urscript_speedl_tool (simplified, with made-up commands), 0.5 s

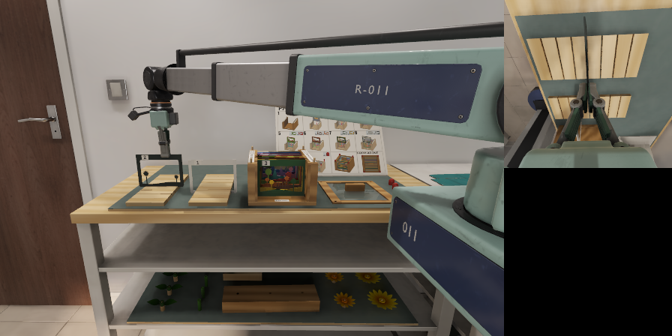R -282 173 864, 0 100 0, 2 0 100, 1. Base. Camera 1108, 0 25 97, 100 1 0

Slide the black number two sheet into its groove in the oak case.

speedl(in_tool([-0.038, -0.011, -0.210, 0.00, 0.00, 0.00]), a=5)
rq_move(255)
set_base([0.000, 0.000, 0.000])
